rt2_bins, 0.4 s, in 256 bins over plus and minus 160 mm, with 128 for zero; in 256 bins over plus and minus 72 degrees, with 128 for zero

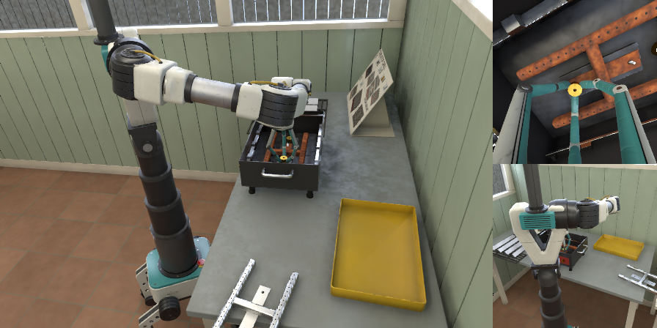R 488 -74 89, 0 0 -100, 99 10 0, 21, tips 0 -17 198, 14 9 199, -15 8 199. Base. Camera 73 -1204 908, 19 80 -57, 95 -28 -9

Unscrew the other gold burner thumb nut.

0 127 128 127 128 128 108 223 128 113 133 147 141 136 106 136 136 128 128 128
